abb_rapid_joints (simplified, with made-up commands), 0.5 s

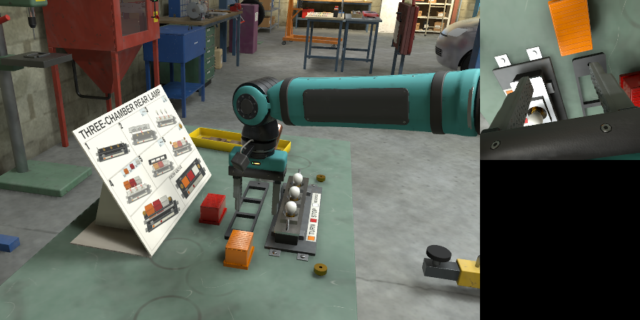R joints 47 -7 107 -1 80 66, 414 -383 109, -1 0 -100, 92 -39 -1, 66. Camera 604 386 546, -18 -90 -39, -98 18 3
MoveAbsJ [47.1,-7.0,107.1,-0.5,80.0,66.2], v10, fine, tool0;
g_MoveTo 66.4;

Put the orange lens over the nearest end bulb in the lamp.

MoveAbsJ [42.5,-5.6,109.7,0.2,75.9,71.3], v150, fine, tool0;
